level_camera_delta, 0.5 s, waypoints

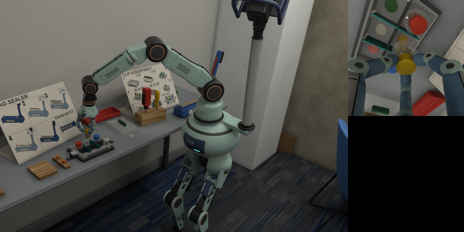R -372 808 1474, -9 99 8, -74 -12 66, 25, tips 0 -21 146, 18 10 146, -17 10 146. Base. Camera 920, 4 43 90, 100 -8 0

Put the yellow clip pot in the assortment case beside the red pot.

R499525503499499499485t500514493i480489489m521489489 B500500500
